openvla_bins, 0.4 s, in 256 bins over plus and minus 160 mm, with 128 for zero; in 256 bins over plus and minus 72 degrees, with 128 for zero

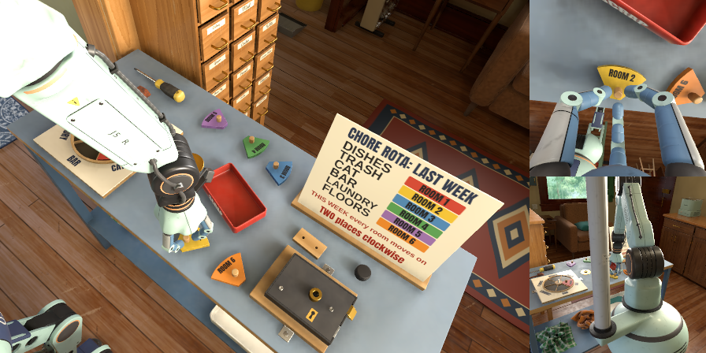R -166 123 731, -10 56 82, 51 74 -44, 23, tips 0 -19 147, 17 10 146, -17 10 146. Base. Camera 724, 8 -56 -83

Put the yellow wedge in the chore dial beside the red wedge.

127 132 134 128 128 128 15 128 133 128 125 126 128 130 127 128 128 128 128
